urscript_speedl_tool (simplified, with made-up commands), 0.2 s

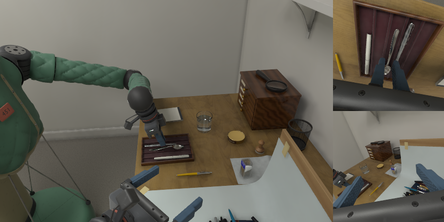R -8 415 322, 69 16 71, 71 1 -70, 110. L -52 633 710, 30 95 2, -4 0 100, 16. Camera 686, -3 57 82, 100 6 0

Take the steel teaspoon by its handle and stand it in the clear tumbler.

right: speedl(in_tool([0.000, 0.000, 0.000, 0.00, 0.00, 0.00]), a=5)
right: rq_move(0)
left: speedl(in_tool([0.013, -0.001, 0.095, 0.00, 0.00, 0.00]), a=5)
left: rq_move(218)
